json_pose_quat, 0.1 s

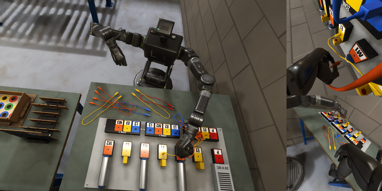R 421 -204 985, -19 19 -96, 71 71 0, 12, tips 17 28 106, 17 66 108, 6 44 74, -10 40 66, -21 39 59. L 883 349 935, 73 53 -43, -56 83 7, 1, tips 19 -36 106, 18 -57 108, 7 -45 62, -10 -43 55, -22 -42 50. Base. Camera 1027 82 1742, -47 -9 -88, -32 94 8
{"right": {"position": [0.421, -0.204, 0.985], "rotation": [0.124, -0.378, -0.916, -0.050], "gripper": 0.012, "thumb": [0.017, 0.028, 0.106], "index": [0.017, 0.066, 0.108], "middle": [0.006, 0.044, 0.074], "ring": [-0.010, 0.040, 0.066], "little": [-0.021, 0.039, 0.059]}, "left": {"position": [0.883, 0.349, 0.935], "rotation": [0.499, -0.231, 0.815, 0.184], "gripper": 0.001, "thumb": [0.019, -0.036, 0.106], "index": [0.018, -0.057, 0.108], "middle": [0.007, -0.045, 0.062], "ring": [-0.010, -0.043, 0.055], "little": [-0.022, -0.042, 0.050]}, "base": [0.000, 0.000, 0.000]}

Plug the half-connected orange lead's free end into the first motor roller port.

{"right": {"thumb": [0.017, 0.027, 0.106], "index": [0.017, 0.066, 0.107], "middle": [0.005, 0.043, 0.075], "little": [-0.021, 0.040, 0.059]}, "left": {"position": [0.882, 0.348, 0.929], "rotation": [0.500, -0.231, 0.815, 0.184], "thumb": [0.022, -0.059, 0.090], "index": [0.023, -0.036, 0.093], "middle": [0.007, -0.045, 0.063], "ring": [-0.011, -0.044, 0.055], "little": [-0.022, -0.042, 0.051]}}
